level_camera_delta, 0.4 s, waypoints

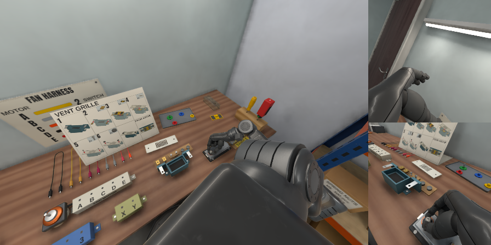R 152 602 339, -28 87 -41, -83 0 56, 0, tips 16 37 124, 16 58 126, 7 45 62, -10 43 56, -22 42 50. L -508 48 50, -33 28 90, 91 33 24, 96, tips 15 12 123, 21 -106 124, 4 -106 125, -13 -107 122, -28 -104 102. Base. Head -42 47. Camera 640, 0 74 68, 100 -1 0

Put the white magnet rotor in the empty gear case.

R500501500500500500511t499492500i499507499m500500504r500499504l501499503 L500500500500500500500t500500500i500500500m500500500r500500500 B500500500 E500500
